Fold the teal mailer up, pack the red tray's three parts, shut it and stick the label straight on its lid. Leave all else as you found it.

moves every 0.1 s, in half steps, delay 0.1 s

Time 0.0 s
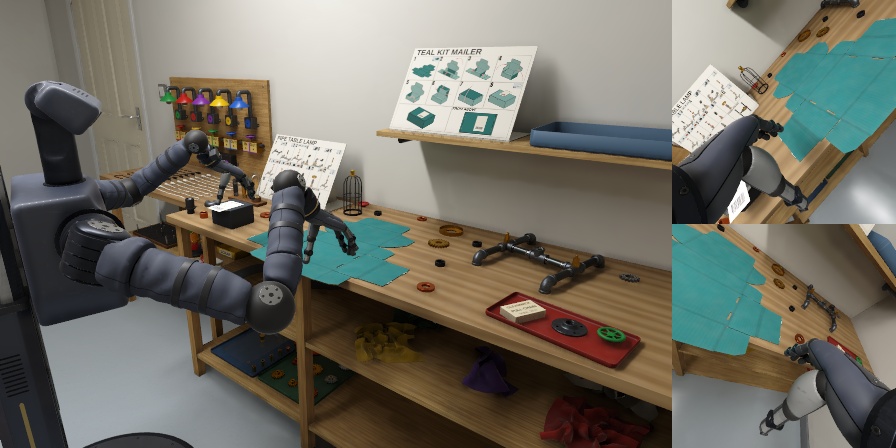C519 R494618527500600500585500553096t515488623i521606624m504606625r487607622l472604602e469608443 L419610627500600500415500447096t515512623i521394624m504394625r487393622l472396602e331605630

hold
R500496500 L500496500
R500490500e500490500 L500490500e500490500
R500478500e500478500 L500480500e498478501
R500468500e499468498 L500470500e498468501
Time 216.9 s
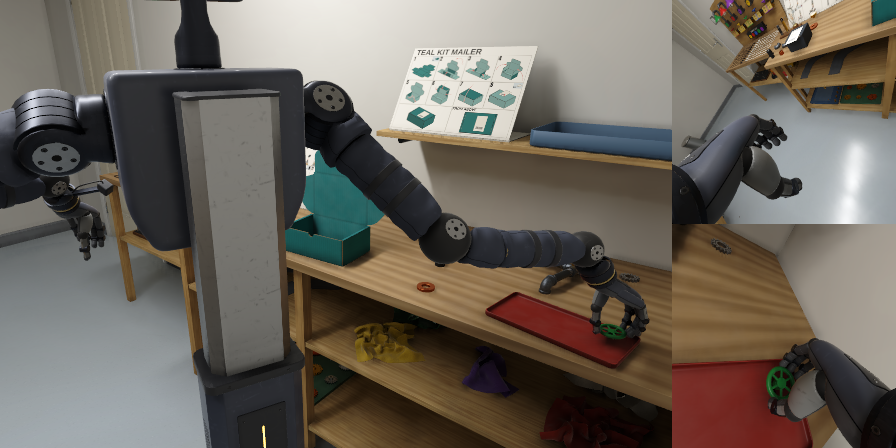C519 R650642478500600500600500507049t515515624i521579625m503580626r488574621l473575609e549581456 L354608519501600500510500401061t515491625i521415625m504415625r487414622l473412609e315557424

R475418515
R462420527
R444434538500496500500
R430452548500492500500
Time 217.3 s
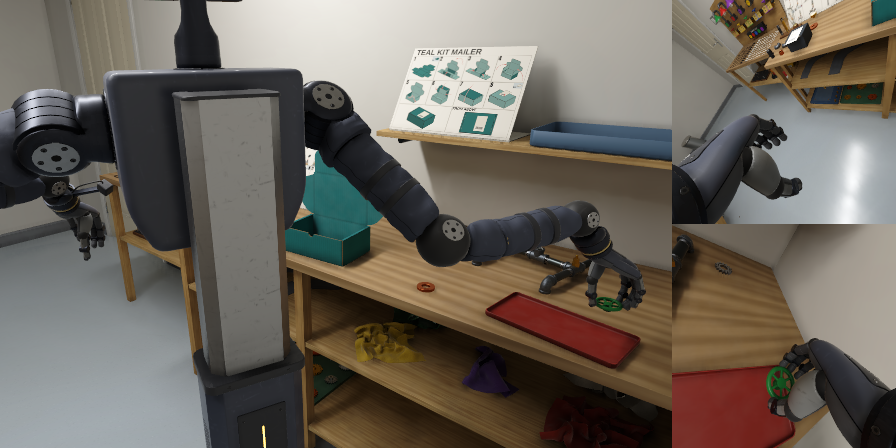C519 R645625481500600500600500507049t515515625i521579625m503580626r488574621l473575609e546580449 L354608519501600500510500401061t515491625i521415625m504415625r487414622l473412609e315557424

R421472559501490502500
R417488567501486502500
R414496570501484502500
R411500568501484502500
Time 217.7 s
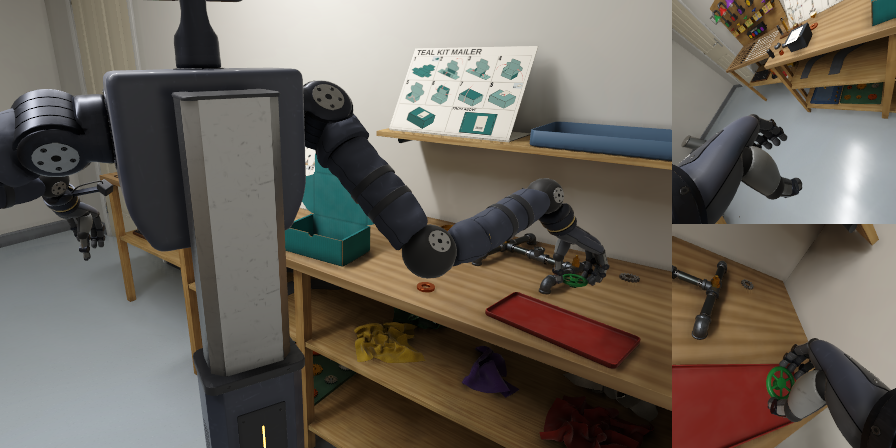C519 R629618493501600499599499514049t515515625i521579625m503580626r488574621l473575609e539583445 L353608519501600500510500401061t515491625i521415625m504415625r487414622l473412609e315557424

R411498568500484500500
R412498570501484502500
R414496570501484502500
R413498568501484502500
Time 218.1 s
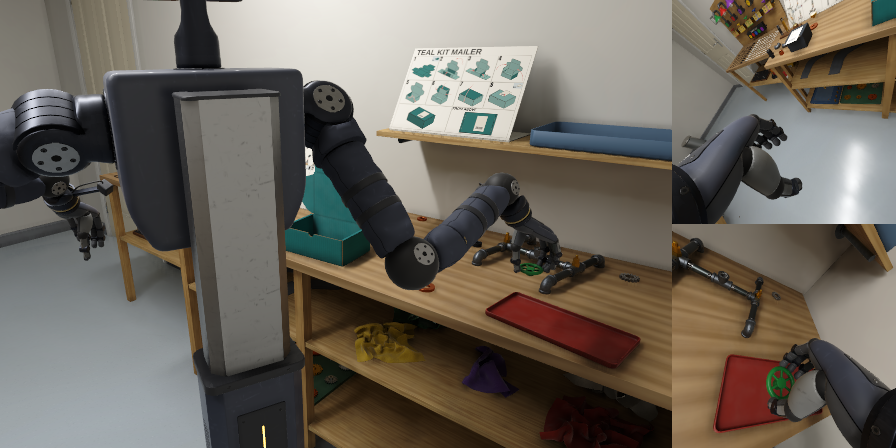C519 R610618508501600499597500525049t515515625i521579625m503580626r488574621l473575609e532589445 L353608519501600500510500401061t515491625i521415625m504415625r487414622l473412609e315557424

R413498568500484500500
R413496568500484500500
R413496568501484502500e490514517
R413496568501484502500e494514522
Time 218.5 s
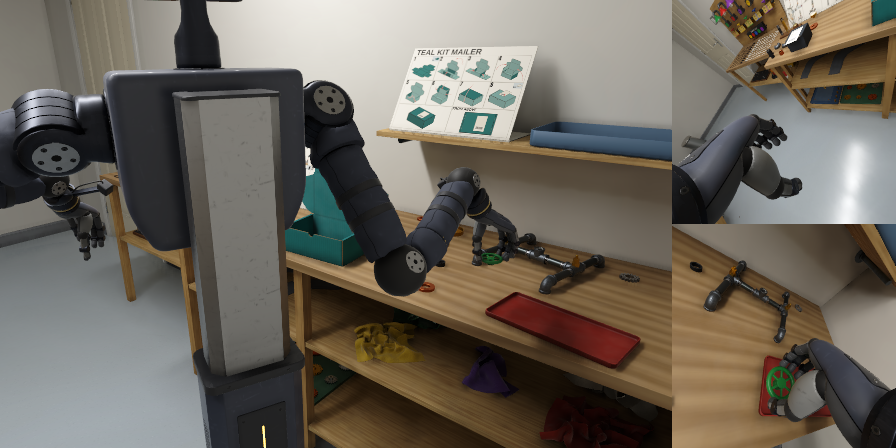C519 R592617522501600499593499536049t515515625i521579625m503580626r488574621l473575609e528593448 L354608519501600500510500401061t515491625i521415625m504415625r487414622l473412609e315557424

R413496568501484502500e493518529
R413498568501484502500e495520535
R413498568500484500500e496520538
R413496568500484500500e503516541
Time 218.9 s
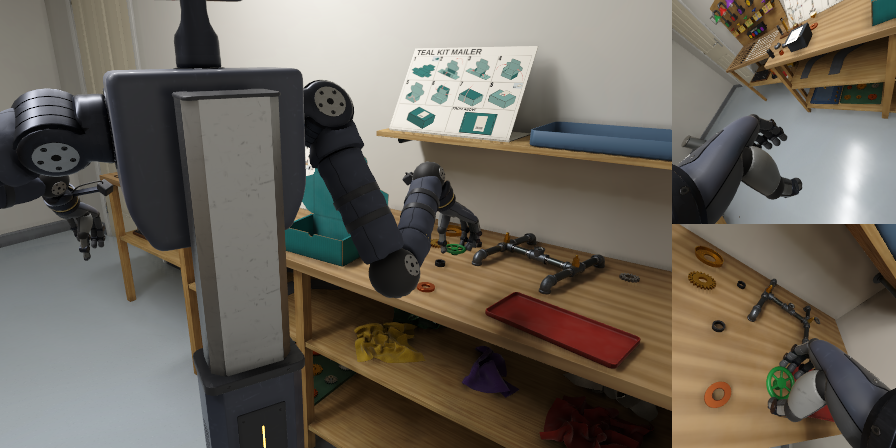C519 R575616534500600500589500545049t515515625i521579625m503580626r488574621l473575609e526597453 L353608519501600500510500401061t515491625i521415625m504415625r487414622l473412609e315556424

R413496568500484500500e514510544
R413496568501486502500e512510551
R413496568501486502500e504516559
R413496568501484502500e497518565
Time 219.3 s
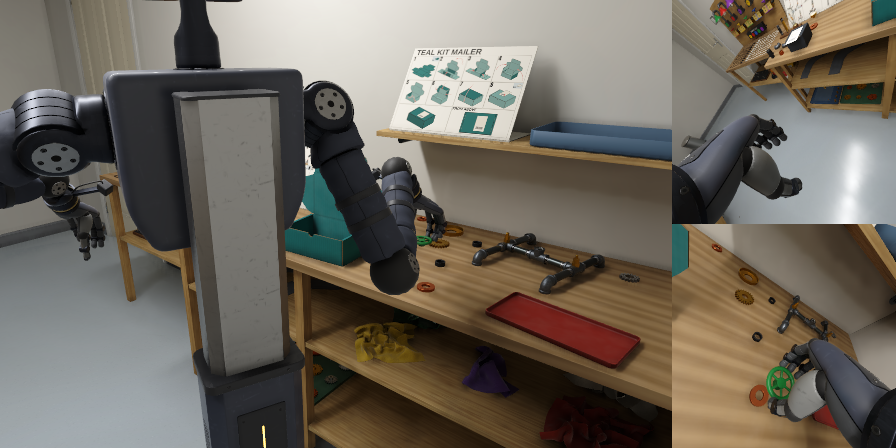C519 R557616549501600499583500555049t515515625i521579625m503580626r488574621l473575609e528600463 L353608519501600500510500401061t515491625i521415625m504415625r487414622l473412609e315557424

R413498568500482500500e496516568
R415496567500480500500e494512568
R416496565501478502500e493510564
R419498560501474502500
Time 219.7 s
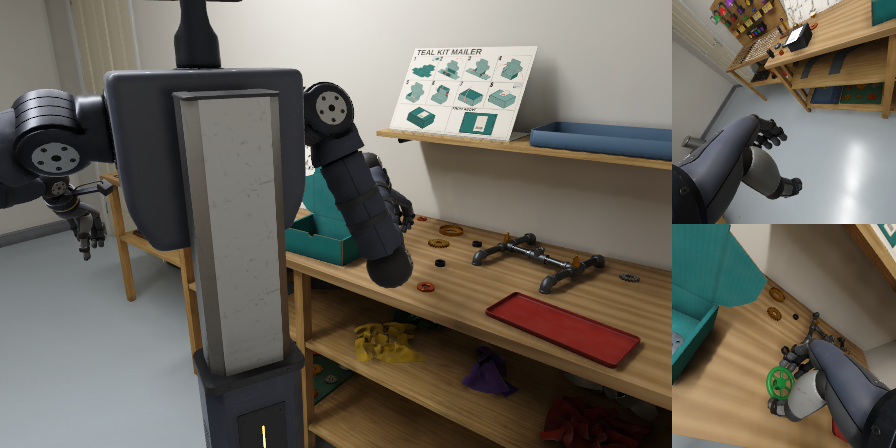C519 R536615565501600500575500566049t515515625i521579625m503580626r488574621l473575609e527603477 L353608519501600500510500401061t515491625i521415625m504415625r487414622l473412609e315556424

R422500557500470500500
R424498556500466500500
R426500556501464502500
R426500556501466502500t500516497m501494499
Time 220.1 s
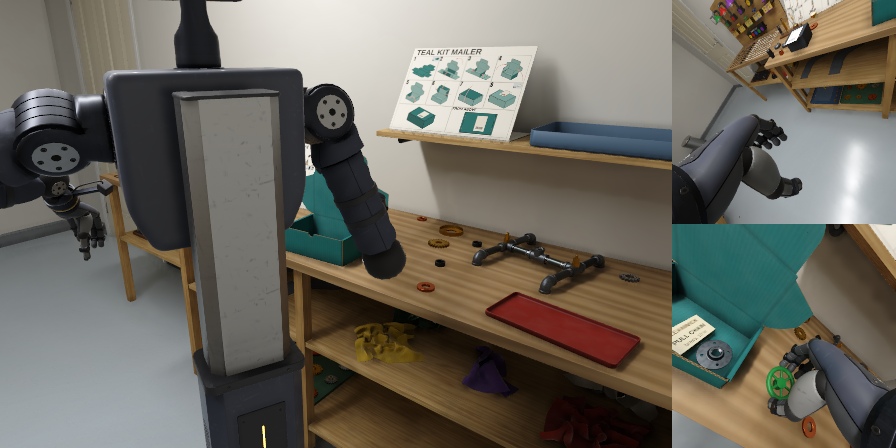C519 R519615577501600499559500581049t515515625i521579625m503580626r488574621l473575609e525604489 L353608519501600500510500401061t515491625i521415625m504415625r487414622l473412609e315556424

R428502562501470502500
R429504567500474500500
R431508573500480500500e478494569
R431510579502484501500
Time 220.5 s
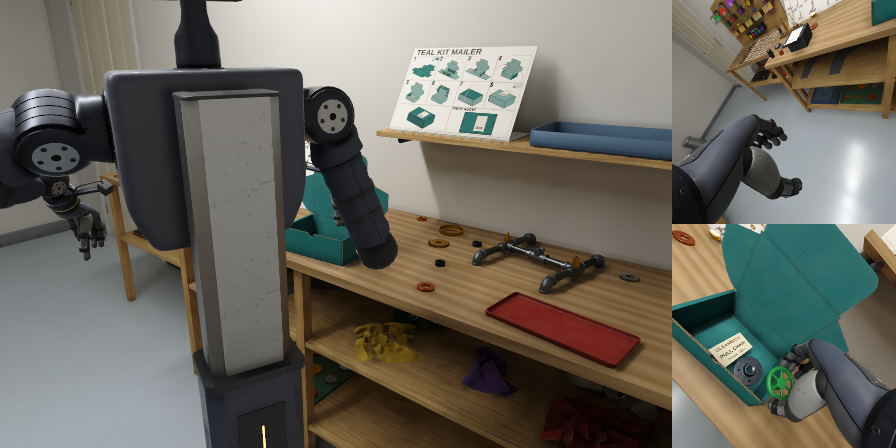C519 R503615590501600499539500592049t514515624i521579625m504580626r488574621l473575609e522604502 L354608519501600500510500401061t515491625i521415625m504415625r487414622l473412609e315556424

R432510583502488501500
R432510583501490502500
R430512586501492502500
R434512583502492499500
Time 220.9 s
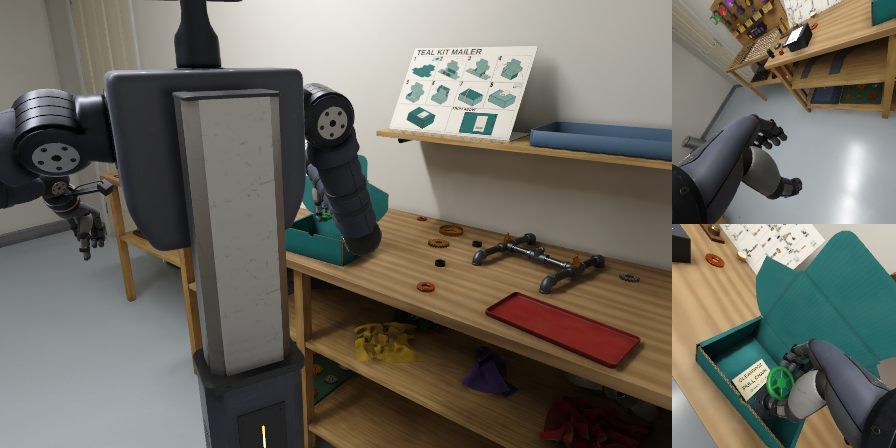C519 R489618608501600499530501595049t514515624i521579625m504580626r488574621l473575609e513601518 L354608519501600500510500401061t515491625i521415625m504415625r487414622l473412609e315557424

R446510569502494499500
R461506548501496502500
R480502524
hold
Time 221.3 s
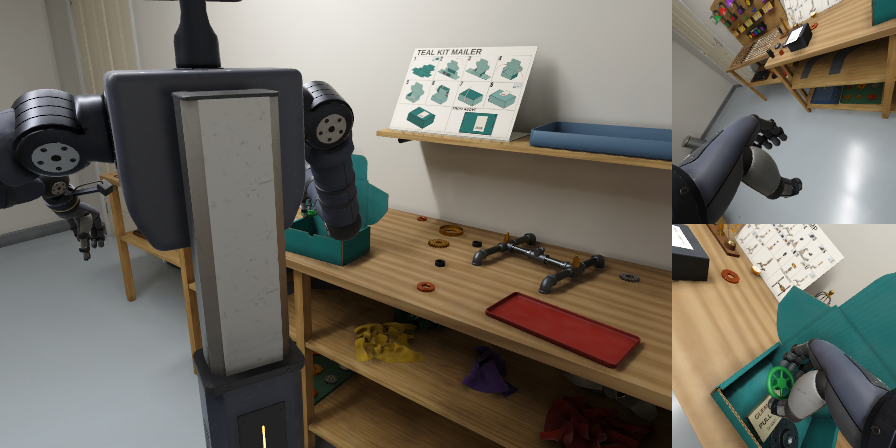C519 R478620621501600499526501597049t514515624i521579625m504580626r488574621l473575609e503597530 L353608519501600500510500401061t515491625i521415625m504415625r487414622l473412609e315557424

R501500498502500499500
hold
R500504500
R501520502t502516498
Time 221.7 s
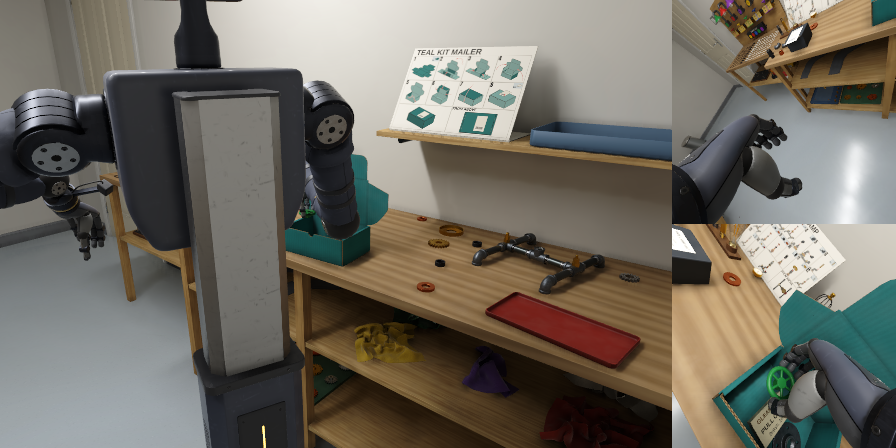C519 R476620623501600500525500597049t514515624i521579625m504580626r488574621l473575609e503597530 L354608519501600500510500401061t515491625i521415625m504415625r487414622l473412609e315557424

R502540501
R504566501
R504584501
R502586501
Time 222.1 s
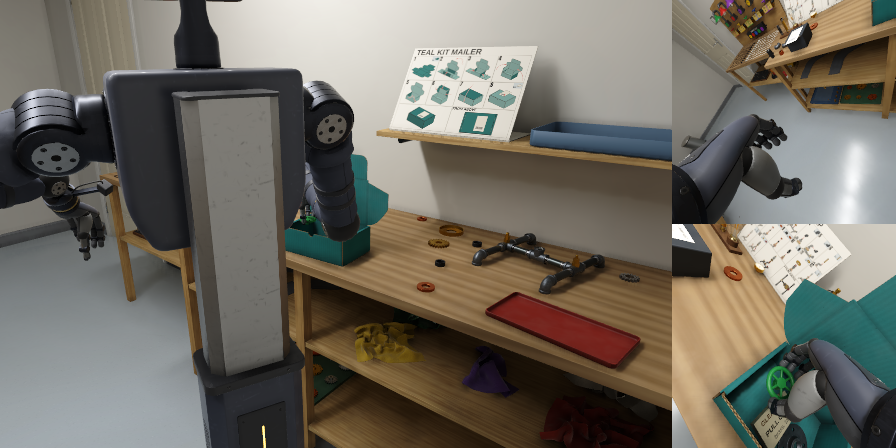C519 R477628624501600500525500597049t515515624i521579625m504580626r488574621l473575609e503598528 L353608519501600500510500401061t515491625i521415625m504415625r487414622l473412609e315557424

R502572501
R502550501
R500530500
R499512498
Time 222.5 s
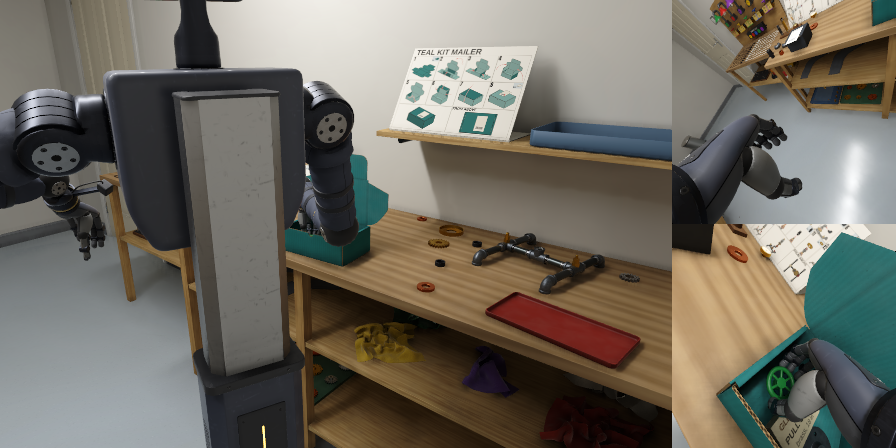C519 R477643624501600500525500597049t515515624i521579625m504580626r488574621l473575609e502600525 L353608519501600500510500401061t515491625i521415625m504415625r487414622l473412609e315557424

hold
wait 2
Rt501512498i499493499m500495499
Rt500504500i500498500m500498500
Rt500499500i500501500m500501500r500501500l500501500
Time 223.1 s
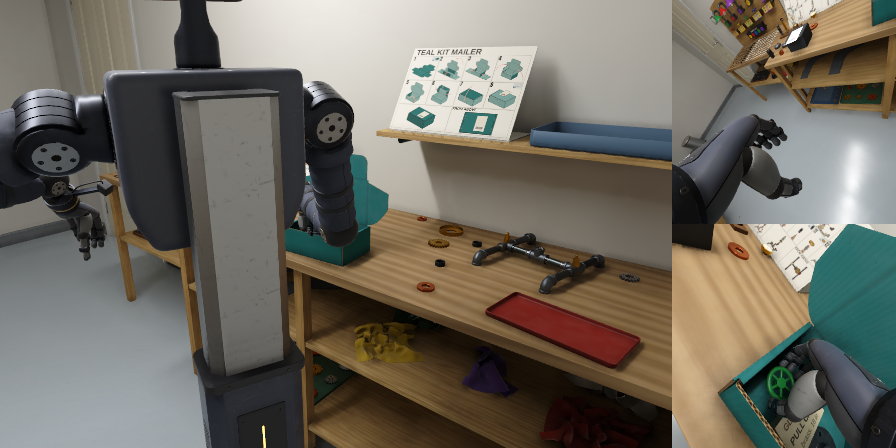C519 R477645624500600500525500597049t515515624i521579625m504580626r488574621l473575609e502600525 L353608519501600500510500401061t515491625i521415625m504415625r487414622l473412609e315557424

Rt500498500i500502500m500502500r500503500l500503500
Rt500497500i500503500m500504500r500504500l500504500
Rt500496500i500504500m500504500r500505500l500505500
Rt500493500i500507500m500506500r500512500l500509500
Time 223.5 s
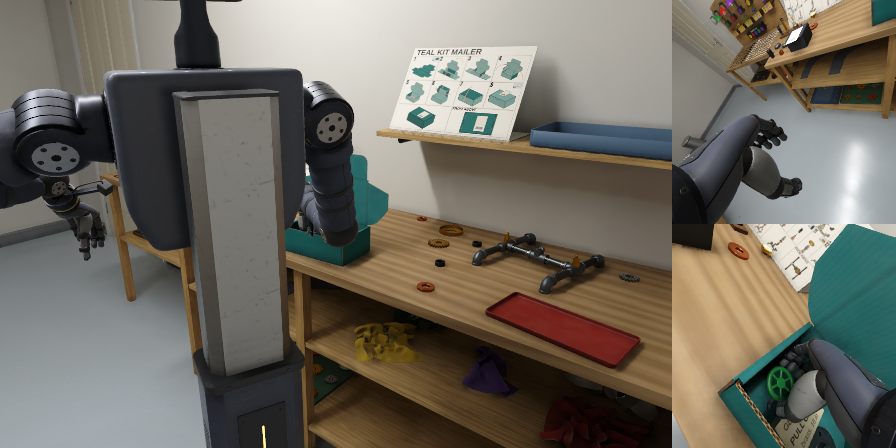C519 R477645624500600500525500597054t515513624i521582625m504582626r488576621l473578609e502600525 L353608519501600500510500401061t515491625i521415625m504415625r487414622l473412609e315557424

Ri500505500m500504500l500508500
Rm500502499
Rt500499500
Rl500502500
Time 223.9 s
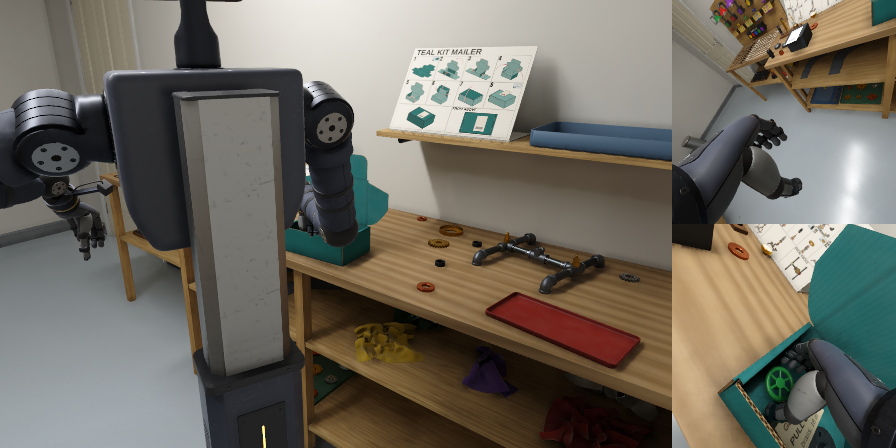C519 R477645624500600500525500597066t515507624i521587625m504588626r487587622l473587609e502600525 L353608519501600500510500401061t515491625i521415625m504415625r487414622l473412609e315557424

R500498500
R500492500l500502500
R500474500
R499452498e510494507
R497426497
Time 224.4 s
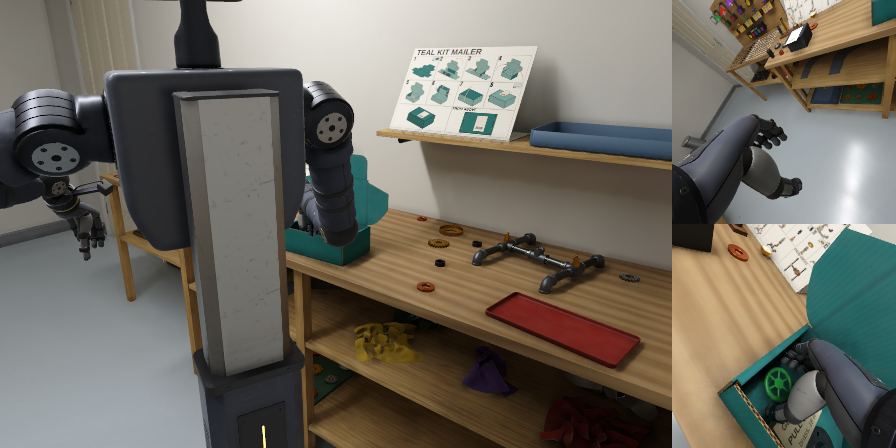C519 R477643624501600500525500597066t515506624i521588625m504587625r487588621l473589609e502600525 L353608519501600500510500401061t515491625i521415625m504415625r487414622l473412609e315557424

R496406495
R493398490
R486402481
R473422464498492501500
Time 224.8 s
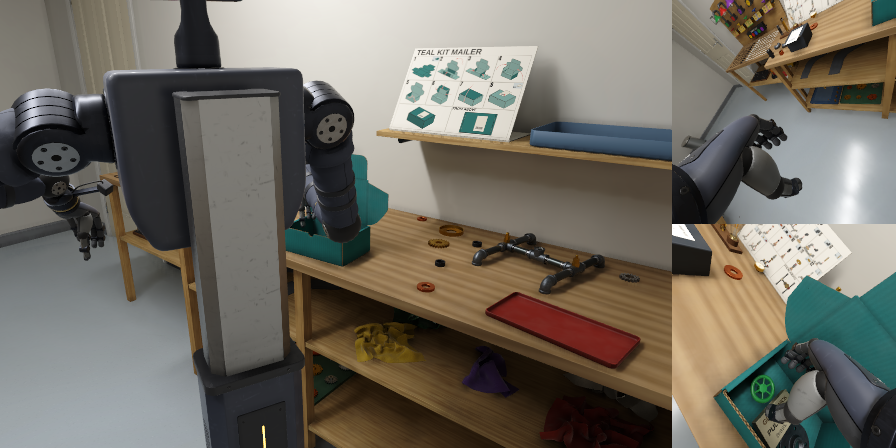C519 R476624622500600500525499597066t515506624i521588625m504587625r487588621l473588609e503598528 L353608519501600500510500401061t515491625i521415625m504415625r487414622l473412609e315556424

R461444449498482501500
R454470438500470500500
R450488433500464500500
R450496431498460501500
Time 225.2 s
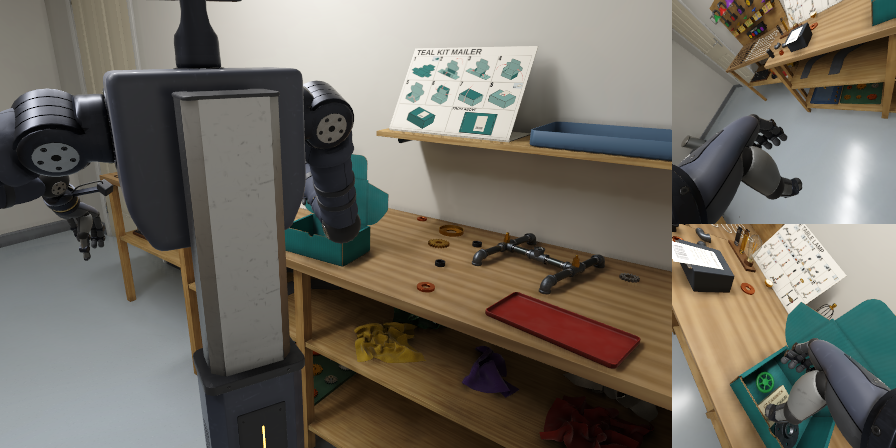C519 R469612613500600500513500599066t515506624i521588625m504587625r487588621l473588609e504599526 L353608519501600500510500401061t515491625i521415625m504415625r487414622l473412609e315556424

R450498431498460501500
R450498431500460500500e522508475
R450496431500460500500
R450496431498460501500
